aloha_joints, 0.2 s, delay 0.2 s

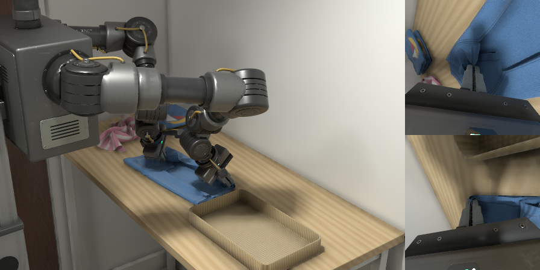R joints 84 20 -125 107 -44 -53 -107, 553 -147 26, 61 5 -79, -79 -6 -61, 4. L joints 89 -15 -134 101 -81 -24 161, 474 103 33, 46 37 -81, -63 -51 -59, 4. Torso joints 792. Base. Camera -408 -1358 867, 53 74 -41, 81 -58 0
[1.550, -0.260, -2.342, 1.759, -1.412, -0.410, 2.812, 0.03, 1.464, 0.348, -2.186, 1.867, -0.771, -0.919, -1.872, 0.03, 0.792, 0.000, 0.000, 0.000]

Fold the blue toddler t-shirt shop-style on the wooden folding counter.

[1.548, -0.276, -2.334, 1.798, -1.441, -0.405, 2.870, 0.05, 1.464, 0.351, -2.183, 1.898, -0.800, -0.941, -1.839, 0.00, 0.791, 0.000, 0.000, 0.000]
